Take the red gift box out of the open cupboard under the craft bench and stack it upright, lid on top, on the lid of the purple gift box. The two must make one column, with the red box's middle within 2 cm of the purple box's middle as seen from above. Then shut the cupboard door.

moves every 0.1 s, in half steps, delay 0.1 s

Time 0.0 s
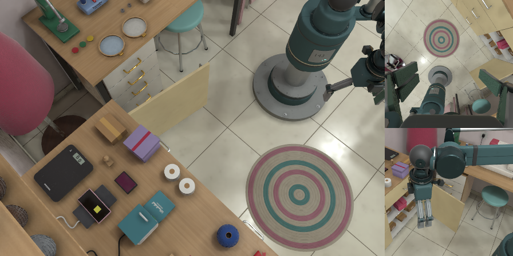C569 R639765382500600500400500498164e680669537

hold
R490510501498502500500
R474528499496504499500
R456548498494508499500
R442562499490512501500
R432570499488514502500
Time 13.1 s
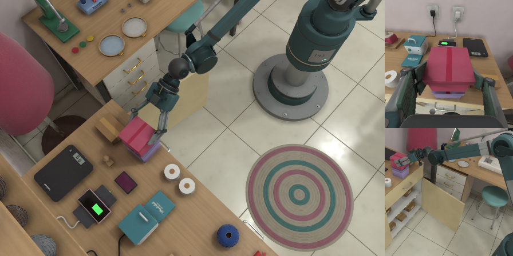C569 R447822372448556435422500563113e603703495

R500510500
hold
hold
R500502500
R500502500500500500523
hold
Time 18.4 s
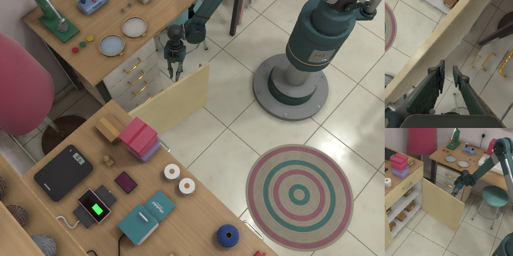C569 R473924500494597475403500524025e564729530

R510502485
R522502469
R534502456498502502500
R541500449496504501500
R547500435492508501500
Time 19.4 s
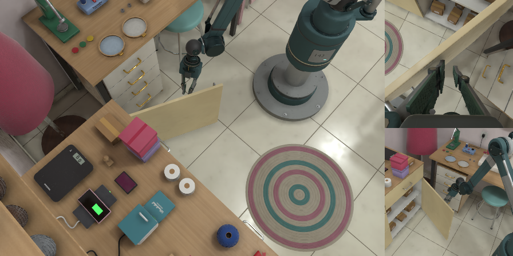C569 R493924471486593467406499535025e570725516

R534500408488510502500
R528500407488508502500
R522500404488508502500
R516500403488510502500
R510500403487510504500
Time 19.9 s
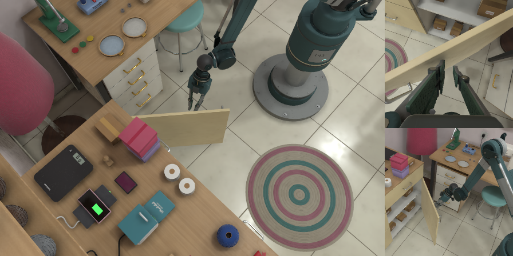C569 R501924442479589460411499545025e576726499

R506500402487510504500
R501498401487510504500
R494500402489510507500
R488500402489510507500
R484500401487510506500
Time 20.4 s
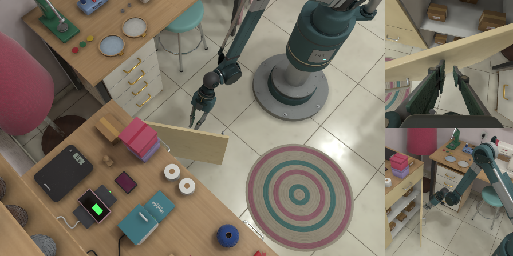C569 R501924418471585455415499553024e579729487

R478500404489510507500
R471500408489510509500
R468500407489510509500
R463498413489510509500
R463500425489508507500
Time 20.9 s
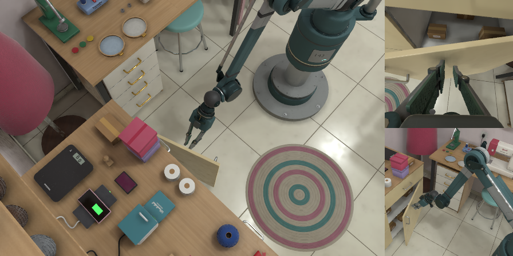C569 R495924392462579452421500562025e582736473

R465500439491506507500
R468498448493506507500
R470500454493506507500
R474500464493506505500
R478500471495504505500
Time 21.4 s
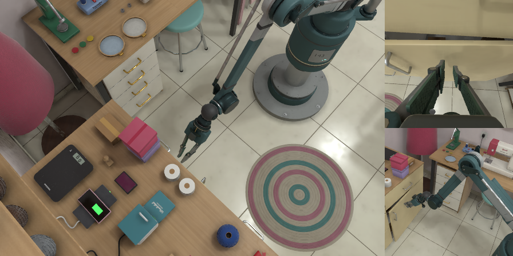C569 R486924376455574450425500566025e583743466

R479500475498504504500
R479500477496504503500
R481498477
R484500480498502504500
R491500489
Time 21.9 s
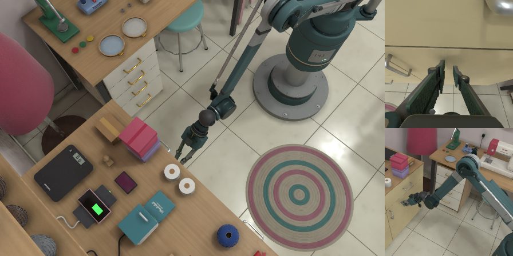C569 R480924369452571449428500569025e582747462

R497500496
hold
hold
R509494509500502500503
R521484523500502500528
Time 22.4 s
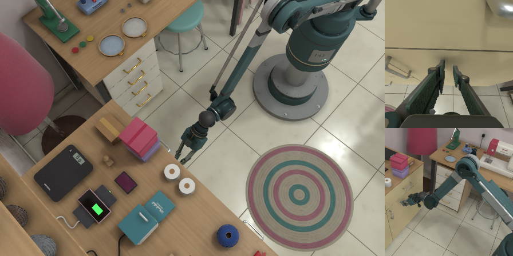C569 R480924369451571449428500569025e582748462

R536474537500500498500
R541468544503500494540
R545460546507500493540
R545456546511500491540
R543456546511500491540
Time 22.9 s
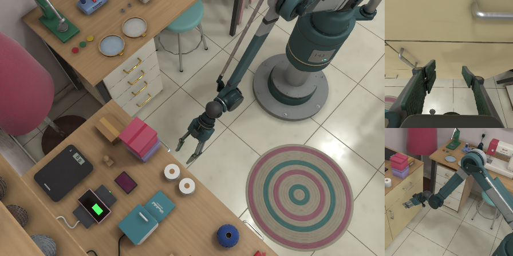C569 R491915379454574452428500569083e587736467

R539462541509500491540
R530470532507500493540
R520480521505500495532
R509490509
hold
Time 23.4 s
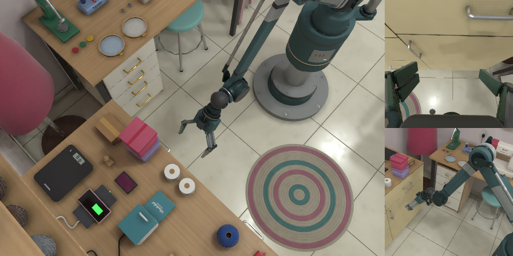C569 R499907388458580456428500569164e594722474

hold
hold
hold
hold
hold
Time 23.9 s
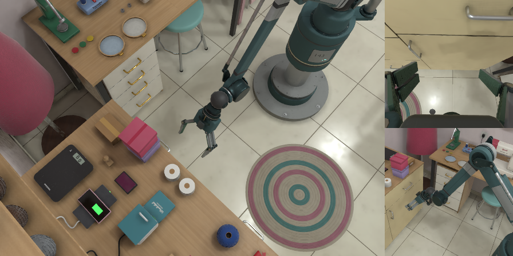C569 R499907388458580457428500569164e594722474

hold
hold
hold
hold
hold
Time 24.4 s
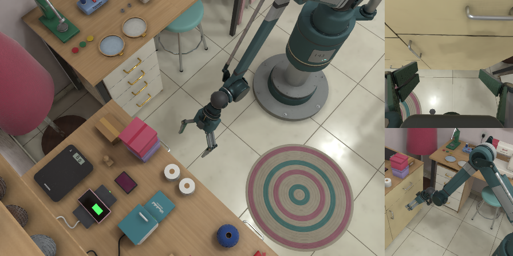C569 R499907388458580457428500569164e594722474

done
